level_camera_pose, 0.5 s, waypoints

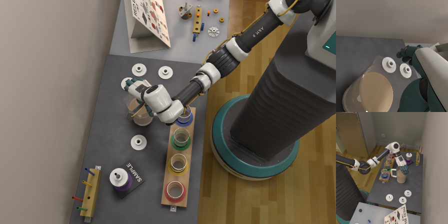R -113 1094 461, 0 100 0, -65 0 76, 96, tips 15 -27 114, 21 120 116, 4 121 116, -12 121 113, -29 118 92. Base. Camera 1275, 0 93 36, 100 0 0
R472773365500600500435500576096t500500500i500500500m500500500r500500500l500500500 B500500500

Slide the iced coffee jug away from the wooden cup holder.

R472779365500600500436500576096t500514509i500486508m500484510r500483509l500486511 B499500500
